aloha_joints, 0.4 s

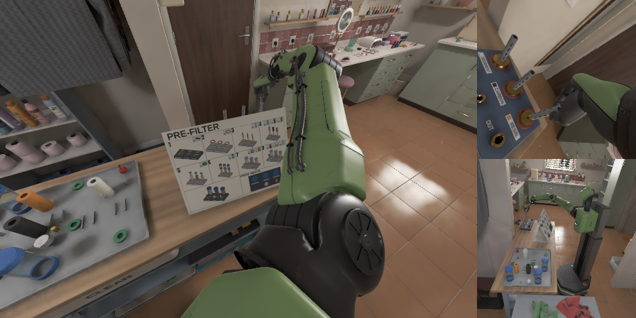R joints -58 120 37 40 110, 515 -709 165, 1 -26 -97, 100 3 0, 2, tips 15 35 124, 16 60 125, 6 45 63, -10 43 56. Torso joints 632. Base. Head -49 48. Camera 102 -59 565, 44 -50 -75, -75 -66 0
[-1.017, 2.092, 0.647, 0.701, 1.920, 0.03, 0.015, 0.035, 0.124, 0.016, 0.060, 0.125, 0.006, 0.045, 0.063, -0.010, 0.043, 0.056, 0.632, 0.000, 0.000, 0.000, -0.850, 0.845]

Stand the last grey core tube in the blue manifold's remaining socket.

[-0.993, 2.076, 0.687, 0.668, 1.908, 0.00, 0.016, 0.048, 0.120, 0.018, 0.047, 0.121, 0.006, 0.045, 0.063, -0.010, 0.043, 0.056, 0.632, 0.000, 0.000, 0.000, -0.849, 0.845]
